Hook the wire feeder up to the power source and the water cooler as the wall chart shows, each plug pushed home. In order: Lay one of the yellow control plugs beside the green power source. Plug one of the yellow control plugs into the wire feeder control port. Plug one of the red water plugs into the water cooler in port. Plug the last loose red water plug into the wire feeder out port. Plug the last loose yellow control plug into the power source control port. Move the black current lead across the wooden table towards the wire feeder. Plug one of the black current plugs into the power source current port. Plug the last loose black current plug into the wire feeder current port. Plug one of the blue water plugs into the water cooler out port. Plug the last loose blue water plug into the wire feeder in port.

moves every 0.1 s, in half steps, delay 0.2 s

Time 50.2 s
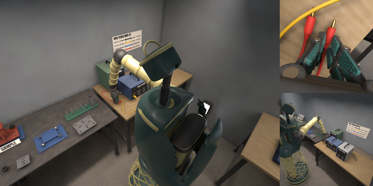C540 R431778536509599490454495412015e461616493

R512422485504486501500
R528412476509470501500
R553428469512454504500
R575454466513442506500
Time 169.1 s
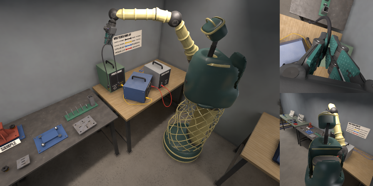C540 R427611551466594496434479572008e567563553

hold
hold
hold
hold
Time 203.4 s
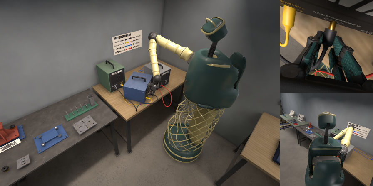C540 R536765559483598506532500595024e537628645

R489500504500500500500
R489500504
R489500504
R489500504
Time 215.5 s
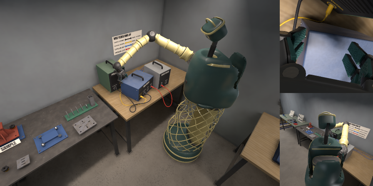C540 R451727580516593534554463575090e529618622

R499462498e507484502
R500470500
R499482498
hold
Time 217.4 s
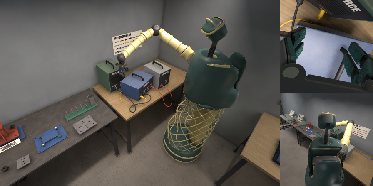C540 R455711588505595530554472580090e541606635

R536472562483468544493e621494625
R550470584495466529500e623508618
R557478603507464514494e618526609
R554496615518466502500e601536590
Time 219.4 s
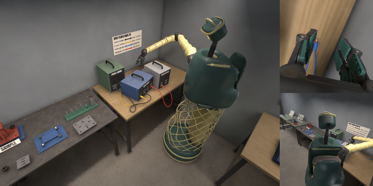C540 R496743703468592522432462562050e625644708

R516534547479490482500e465482491
R514528535480494484500e458486489
R516526533480494484500e449492488
R512530530483496487500e449500488
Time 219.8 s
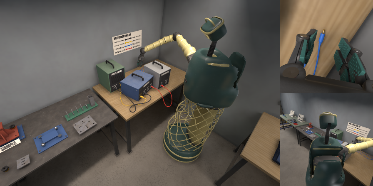C540 R500753718483599502420485558050e620644707

R511538526489498491500
R513542521494498496500
R511524507
hold
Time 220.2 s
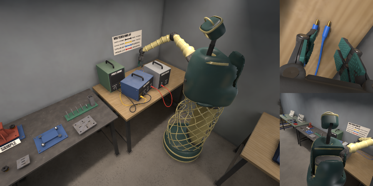C540 R503762726493599489417500556050e611642705

R502492489502500499500
hold
hold
hold
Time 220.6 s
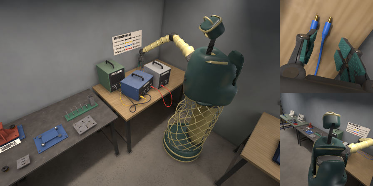C540 R503765728493599489417500556050e610643705

hold
R507496489
R508496487
R507494485
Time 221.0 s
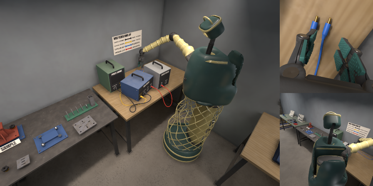C540 R503764727492599489417500556050e610642705

R506494487
hold
hold
hold
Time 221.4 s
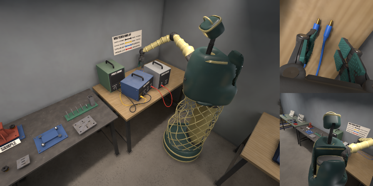C540 R504763725492599490417500556050e611642705

Re471518495
Re460500488
Re452492485
Re450494483
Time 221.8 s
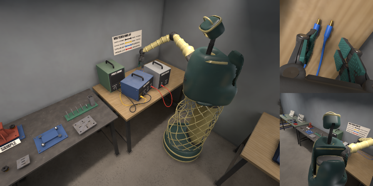C540 R504764725493599489417500556050e610641705

R502498493e450500483
Re452504483
Re461518490
hold
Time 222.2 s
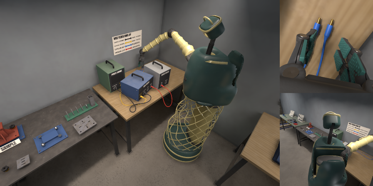C540 R504764726493599489417500556050e602630700

hold
hold
R501502497
hold
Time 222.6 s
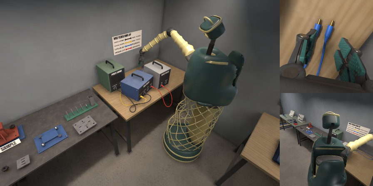C540 R504763725493599489417500556050e598626697

R499508498500500500484
R495524498500502500500
R491540499498504501477
R491552499498506501500
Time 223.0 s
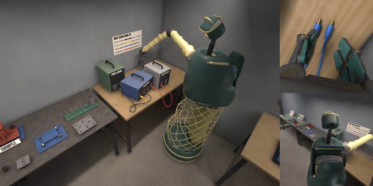C540 R504764725493599490417500556042e598627697

R496550499500506500500
R499538498
R499526498
R501518497
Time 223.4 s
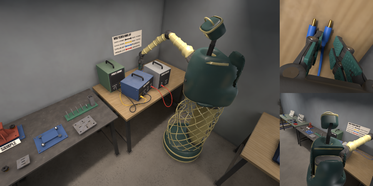C540 R502775725493599489420501560026e592635697

R501512496
R502510495
R502508495500500500490
R501508496498500501490
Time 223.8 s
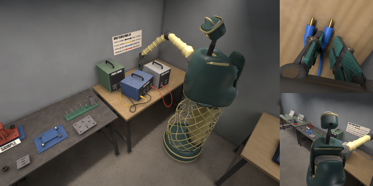C540 R502777725492599490420500560026e591637697

R501508496498500501490
R502508499497500499492
R502508499497500499492
R502508499498500501492
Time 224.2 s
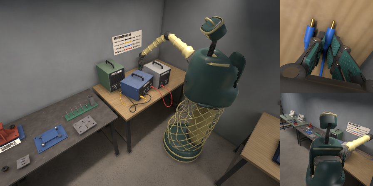C540 R502777725492599490420500560016e591638697

hold
hold
hold
hold
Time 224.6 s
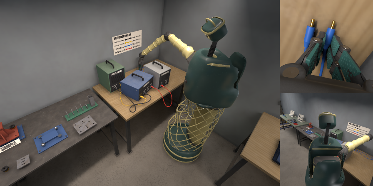C540 R502777725492599490420500560015e591640697

R501482496501502502500
R501456491501504504500
R500430487502506506500e516434490
R503418484503506508500e502410474
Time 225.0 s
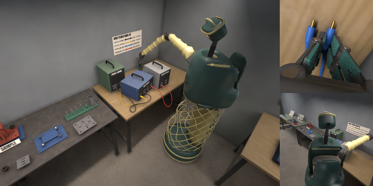C540 R502775725491599490420499560015e592639698

R503408478504508507500e491398461
R507394470506518506500e497390454
R511378464507526508500e510392454
R515370459507534508500
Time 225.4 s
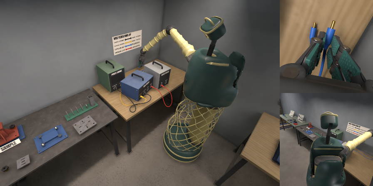C540 R503759723484598493425493566015e593620692

R518368454505538509500
R517368450506538511500
R517372452504538511500
R517376456504538511500
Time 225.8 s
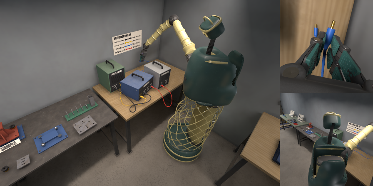C540 R507732719475597502446484583015e597589676

R517386463502534512500
R512410473501528510500
R508440487499520509500
R503474501
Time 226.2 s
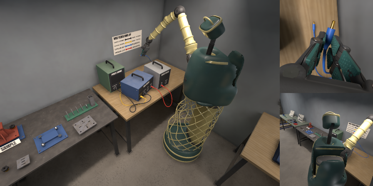C540 R511706710467594512472478594015e604565656

R500502517498502501500
hold
hold
hold
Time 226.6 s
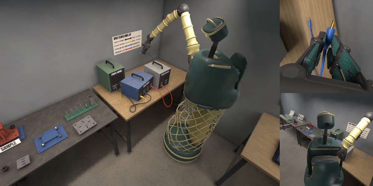C540 R512698706466593515479477595015e608563655

R501492489 B497500501
B488500503
B475500507
B462500511
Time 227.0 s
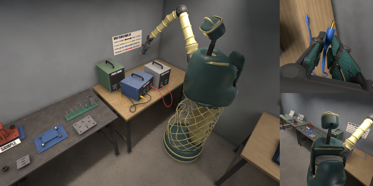C540 R512703712466593513479479596015e608564655

B452499513
B445499515
B441499515
B440499516
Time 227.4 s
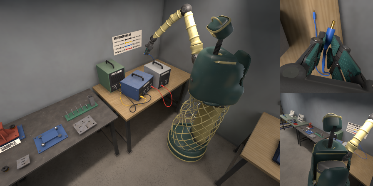C540 R522701706465593513476478595015e619560648

B442499515
B447499513
B455500511
B465500508
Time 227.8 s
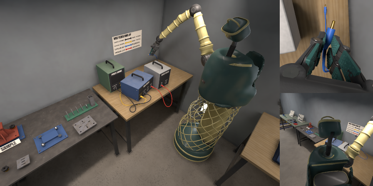C540 R542698695464593512471477593015e639562650

B478500507
hold
hold
hold
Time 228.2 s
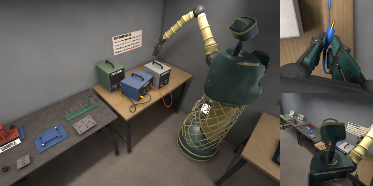C540 R551702699464593509469479593015e651565655

hold
hold
hold
hold
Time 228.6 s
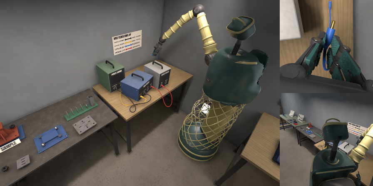C540 R551701697464593510469478592015e651561650

hold
hold
hold
R500510517
